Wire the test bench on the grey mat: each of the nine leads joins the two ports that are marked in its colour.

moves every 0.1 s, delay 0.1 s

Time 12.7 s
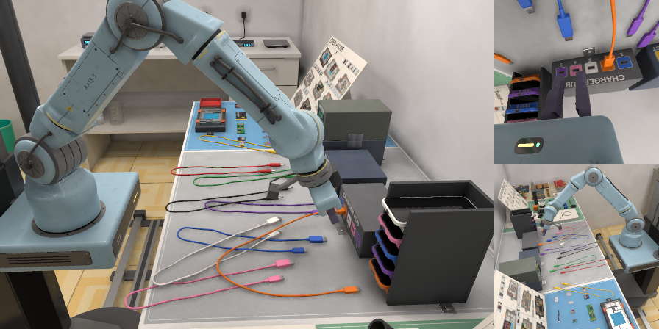C529 R546616402543590503492500600019e459522409

R498507449
R499507452500498500500
R498506458
R498505464
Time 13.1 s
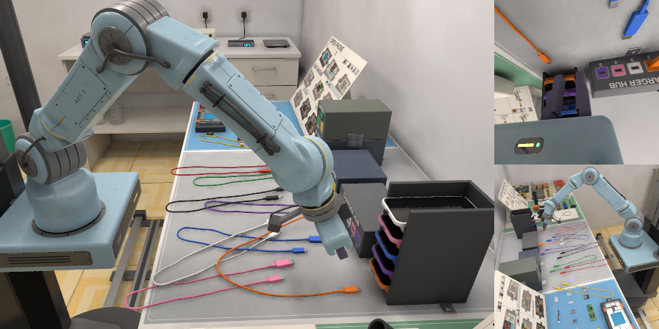C529 R545619381542590506489499599019e458528394

R500503480
R500501494
hold
hold
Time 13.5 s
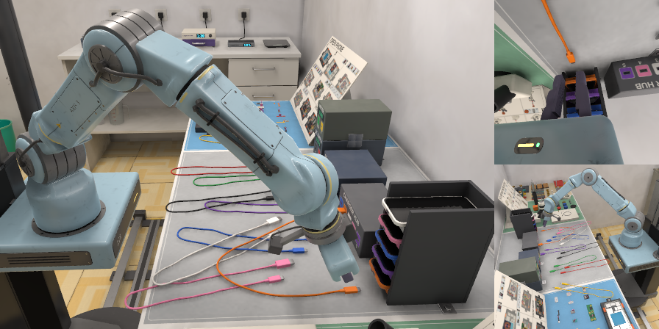C529 R545620374542590506489499599019e458530391

hold
hold
R503507500
R506514501
R507518501
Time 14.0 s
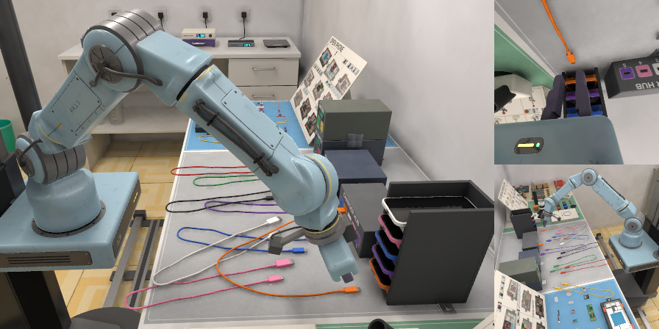C529 R546622374542590505489499599019e460532391

R505517501
R504516500
R503513501
R502509501
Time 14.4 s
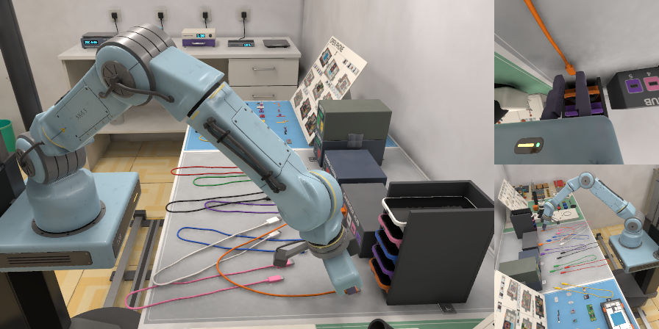C529 R548629374542590505489499599019e462536390

R501506500
hold
hold
R500501500500500501482
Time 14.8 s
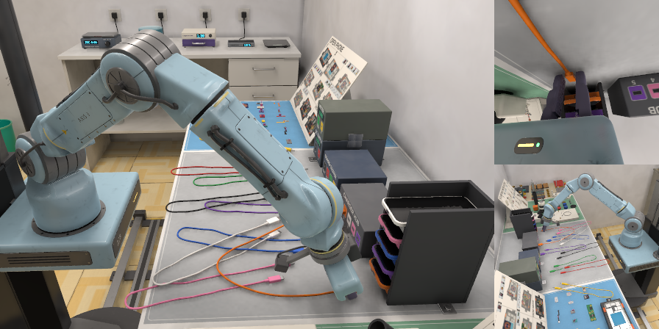C529 R549631374542590505489499599019e463537389

hold
hold
R500501501500500500500
hold
